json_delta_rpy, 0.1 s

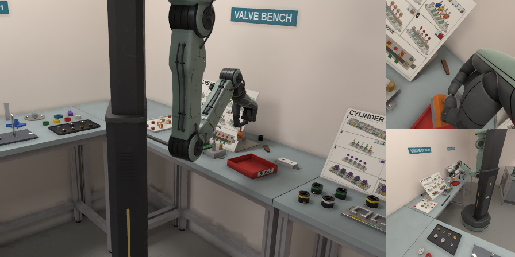R 337 305 159, 1 0 -100, 74 67 1, 0, tips 22 43 128, 25 65 131, 8 54 76, -13 52 68. Base. Camera -63 -1244 666, 12 94 -31, 99 -12 3

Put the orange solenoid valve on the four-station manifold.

{"arm": {"position": {"x": -10.7, "y": 12.6, "z": 3.8}, "rotation": {"roll": -0.1, "pitch": -0.2, "yaw": -3.0}}}
